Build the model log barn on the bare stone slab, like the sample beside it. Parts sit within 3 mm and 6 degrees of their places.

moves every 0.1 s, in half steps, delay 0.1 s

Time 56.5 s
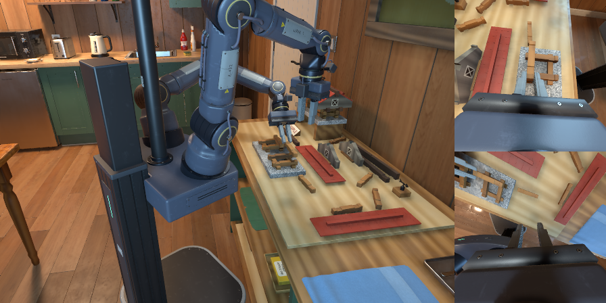C526 R559584472500600500563500422029e500500427 L558628527512572432401500483015e482561595

L497514501
L497510501
L497506501
L498504499
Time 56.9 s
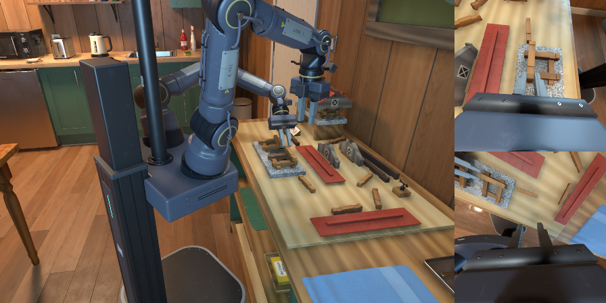C526 R559584472500600500563500422029e500500427 L558631527511572431401500484015e483563595

hold
L497502501
hold
hold
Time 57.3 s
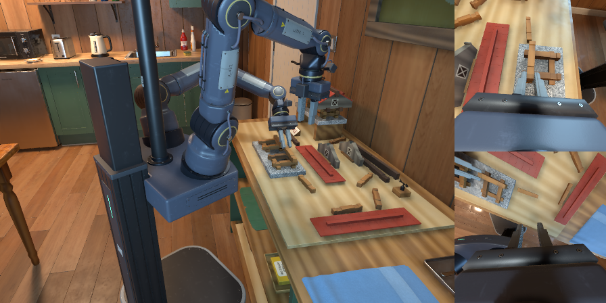C526 R559584472500600500563500422029e500500427 L558632527511572431401500484015e483563595

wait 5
L497500501
hold
hold
L497498501
hold
L498502506
L495508511
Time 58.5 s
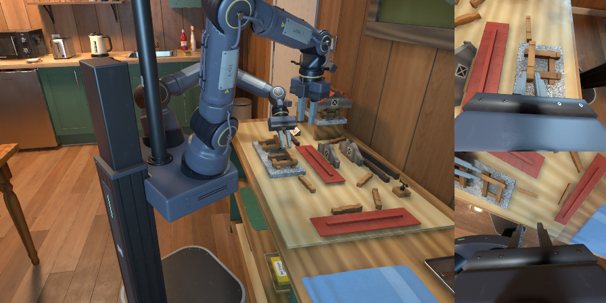C526 R559584472500600500563500422029e500500427 L558632527511572431401500484015e483563595

L496512509
L498512503
L497510501501500498500
hold
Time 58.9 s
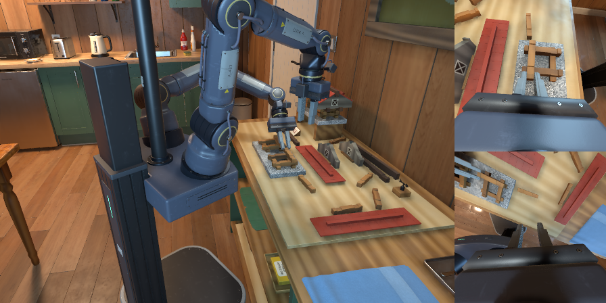C526 R559583472500600500563500422029e500500427 L557634529511571431401500484015e482565596

hold
hold
hold
L497498501
L498492499500500500500
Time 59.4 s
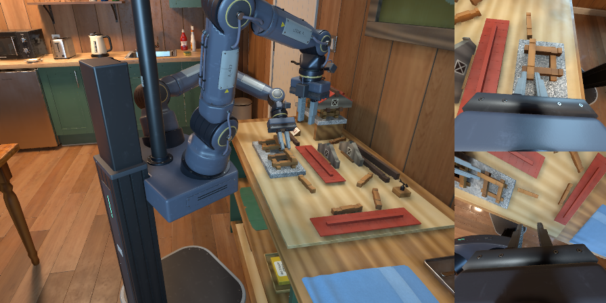C526 R559584472500600500563500422029e500500427 L557635529512571431401500484015e482565596

L499492494
L498496492500500500500
L497502493
L498506496
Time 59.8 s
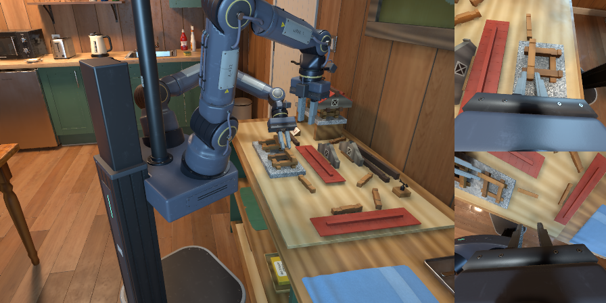C526 R559583472500600500563500422029e500500427 L557634528512572431401500483015e482564595

L498504496
L499502497
L498500499
L498500503
